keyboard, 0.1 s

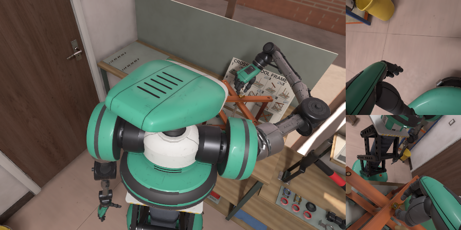R 379 662 754, 7 100 5, -91 8 -40, 12, tips 15 28 125, 15 66 125, 7 44 74, -9 41 66, -21 39 60. L -303 1384 400, 47 88 -1, 84 -45 29, 96, tips 15 12 123, 21 -106 124, 4 -106 125, -13 -107 122, -28 -104 102. Base. Camera 1829, 4 75 66, 100 -6 0

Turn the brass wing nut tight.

-
